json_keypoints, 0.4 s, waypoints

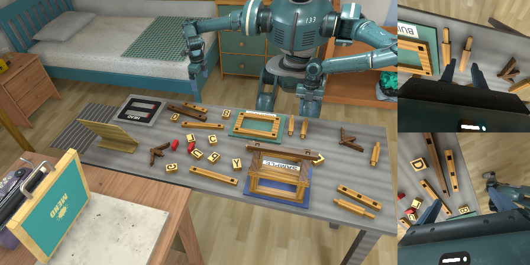R 351 -393 162, 0 0 -100, -100 8 0, 110. L 359 118 88, 21 0 -98, -3 100 -1, 36. Base. Camera 1416 146 1001, -62 -35 -70, -38 92 -12
{"right": {"points": [351.4, -392.8, 281.9, 415.8, -397.6, 161.7, 286.1, -387.7, 162.2]}, "left": {"points": [333.1, 118.2, 205.3, 358.0, 146.4, 87.9, 359.5, 89.9, 88.2]}, "base": [0.0, 0.0, 0.000]}

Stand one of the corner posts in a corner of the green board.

{"right": {"points": [351.2, -393.0, 282.1, 415.6, -397.9, 161.8, 285.9, -388.0, 162.3]}, "left": {"points": [346.6, 123.9, 132.3, 376.5, 152.1, 16.1, 377.1, 95.7, 16.2]}}
